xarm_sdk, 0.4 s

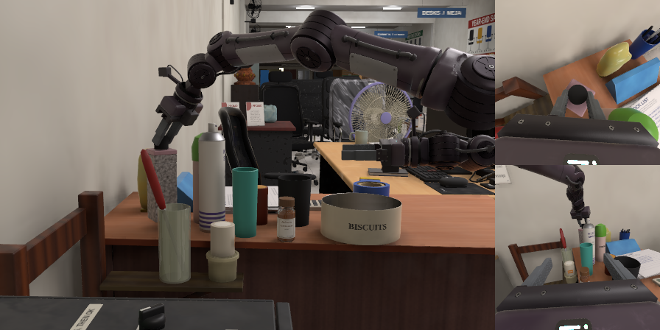R 370 396 221, 17 98 -4, 98 -17 0, 100. L 495 838 234, 29 51 -81, 86 -51 -1, 34. Camera -813 597 376, 99 2 -16, 2 -100 1
right.set_servo_cartesian([370.5, 395.9, 220.9, 178.6, -88.0, 81.4])
right.set_gripper_position(772)
left.set_servo_cartesian([495.5, 838.5, 233.8, -179.5, -36.0, 59.2])
left.set_gripper_position(263)

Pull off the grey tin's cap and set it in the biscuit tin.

right.set_servo_cartesian([370.0, 395.4, 221.4, 177.7, -88.0, 82.3])
left.set_servo_cartesian([467.0, 821.6, 296.5, -179.5, -36.4, 54.8])
left.set_gripper_position(3)
